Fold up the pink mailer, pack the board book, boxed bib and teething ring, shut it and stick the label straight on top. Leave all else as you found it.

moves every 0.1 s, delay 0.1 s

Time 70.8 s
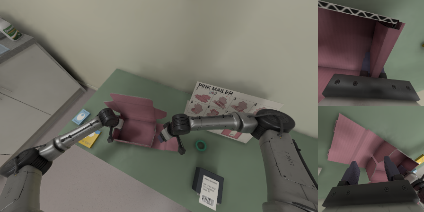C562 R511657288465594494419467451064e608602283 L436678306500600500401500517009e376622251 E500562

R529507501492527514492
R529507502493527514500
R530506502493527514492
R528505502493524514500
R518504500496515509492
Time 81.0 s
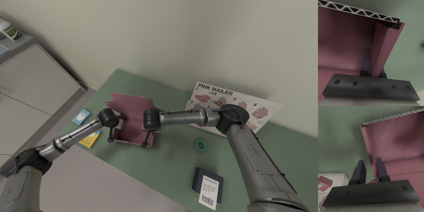C562 R494658295500600500402500518030e575607294 L435678306500600500401500517009e376622251 E500562

R498501489500494500500 L498507482499496500500
R496501479500488500500 L495507468499492500500
R494501473500486500500 L494507459499491500500
R495498476500487500500 L494507459499491500500
R497481486500492500500 L496507461499490499500
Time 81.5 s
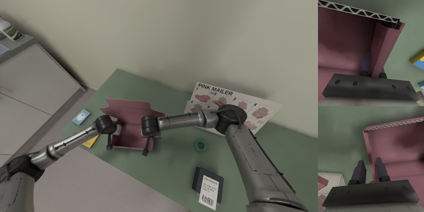C562 R492658288500600500400500502030e574608294 L434678295500600501400500507009e372621245 E500562

R500463495 L497507464499491499521
R501455499 L498507475499494500500
R501454499e498474509
R500454499e496472509 L501507494
R500454499e496472508 L501503495
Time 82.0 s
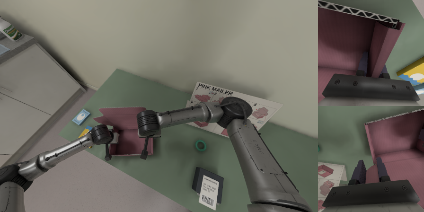C562 R491637286500600501400500498030e572599297 L432678284500600500400500496023e367619237 E500562

R501454498e496470507 L501483496
R501457498e498460507 L500460497
R500473500e500466505 L499445500
Re500486502 L499442502e491476509
L500443500
